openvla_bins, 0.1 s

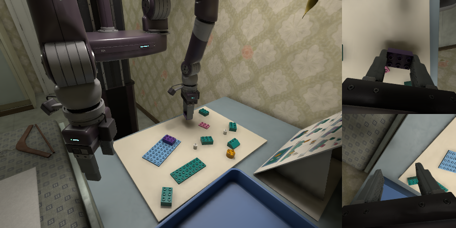R -161 110 381, -1 85 53, 10 -52 84, 64. L 82 -3 801, 0 85 53, -24 -52 82, 46. Base. Camera 1269, 1 -85 -53

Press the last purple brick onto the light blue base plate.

128 128 128 128 128 128 174 117 135 112 128 115 119 100 128 128 128
